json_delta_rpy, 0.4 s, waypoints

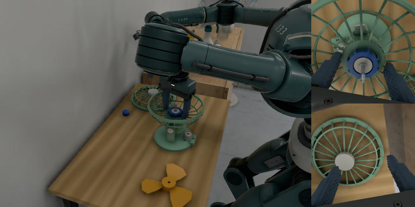R 574 -96 117, 0 0 -100, 14 -99 0, 74. L 367 138 123, -1 0 -100, 98 -20 -1, 69. Base. Camera 93 811 633, 38 -74 -56, -88 -47 1

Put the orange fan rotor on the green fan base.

{"right": {"position": {"x": -0.1, "y": -0.1, "z": -0.1}}, "left": {"position": {"x": -0.1, "y": -0.3, "z": 0.1}, "rotation": {"roll": 0.0, "pitch": 0.0, "yaw": 38.3}, "grip": 0.41}, "base": {"forward": -0.2, "left": -0.1, "turn_left": 0.0}}
